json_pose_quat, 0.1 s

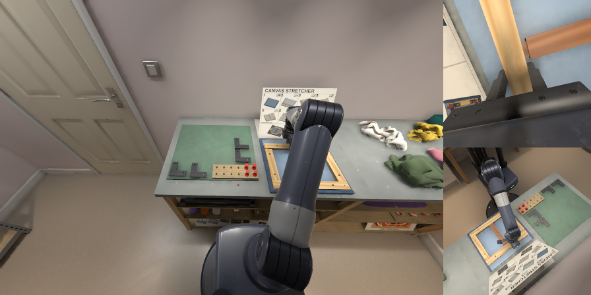R 602 -229 32, -5 -21 -98, -100 -1 5, 39. Base. Camera 20 155 682, 65 2 -76, 2 -100 0
{"arm": {"position": [0.602, -0.229, 0.032], "rotation": [0.093, 0.708, -0.698, 0.055], "gripper": 0.039}, "base": [0.000, 0.000, 0.000]}

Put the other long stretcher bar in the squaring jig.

{"arm": {"position": [0.597, -0.230, 0.032], "rotation": [0.094, 0.707, -0.699, 0.054], "gripper": 0.030}}
